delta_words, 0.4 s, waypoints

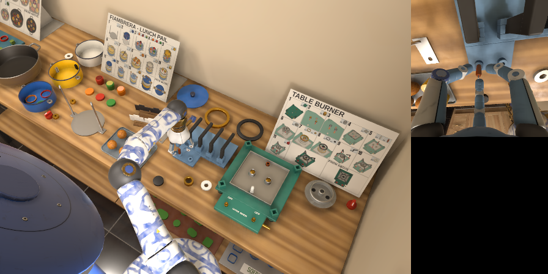R -101 1160 768, -2 100 -1, 36 0 -93, 28, tips 0 -23 147, 19 11 146, -19 11 147. Base. Camera 2079, 1 81 58, 100 -1 0

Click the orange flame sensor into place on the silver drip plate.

R down 9 tipaway 0 close 3t500503500i498499500m503499500 B500500500
